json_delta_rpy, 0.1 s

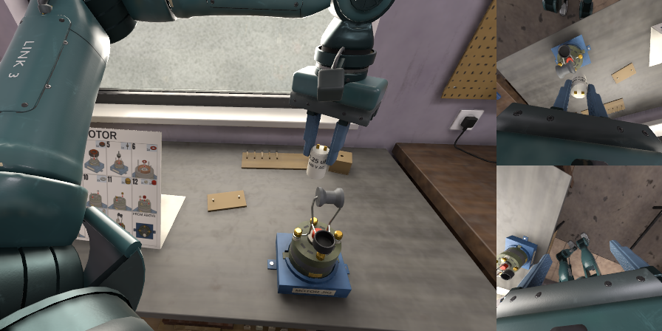R 351 -261 284, 1 0 -100, -37 -93 0, 110. L 416 115 323, 1 0 -100, 9 100 0, 29. Base. Camera 101 48 526, 66 44 -61, 55 -83 0

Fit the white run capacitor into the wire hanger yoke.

{"left": {"position": {"x": -6.9, "y": -8.8, "z": 0.4}, "rotation": {"roll": -0.1, "pitch": 0.5, "yaw": 4.3}, "grip": 0.00}}
